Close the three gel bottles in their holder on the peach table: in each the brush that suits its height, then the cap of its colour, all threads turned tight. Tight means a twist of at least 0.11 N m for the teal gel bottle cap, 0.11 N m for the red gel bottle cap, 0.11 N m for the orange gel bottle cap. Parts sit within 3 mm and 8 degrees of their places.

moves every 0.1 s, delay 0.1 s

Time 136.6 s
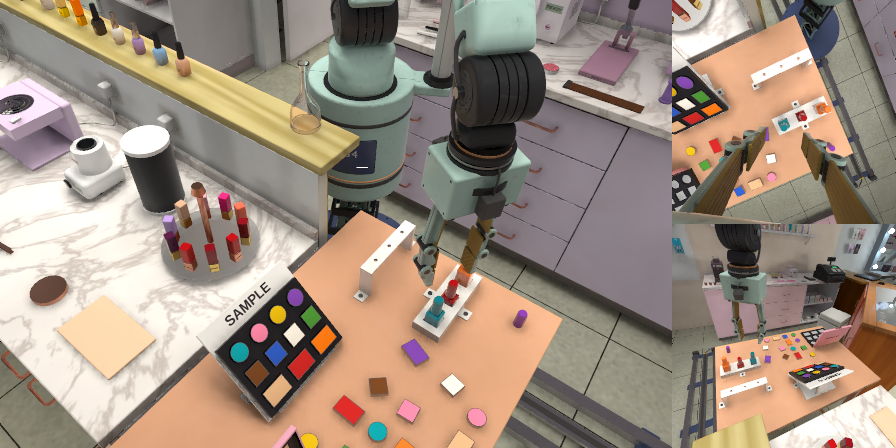C547 R546669384500600500594500535070e530498462

hold
hold
hold
hold
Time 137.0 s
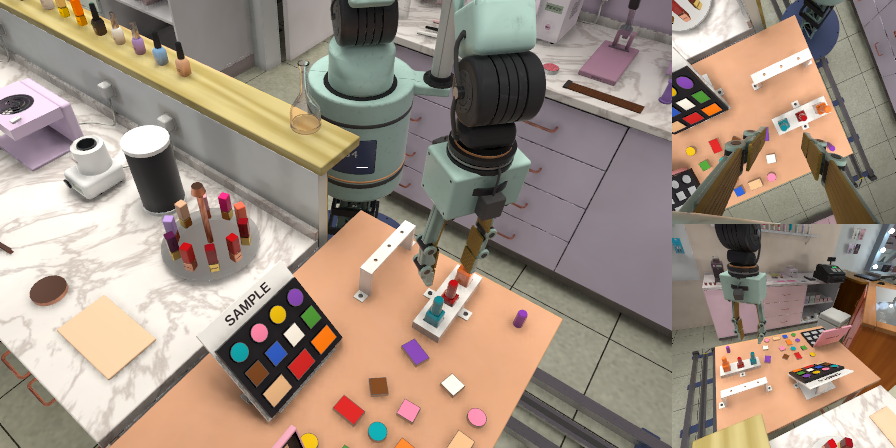C547 R546669384500600500594500535070e530498462

done
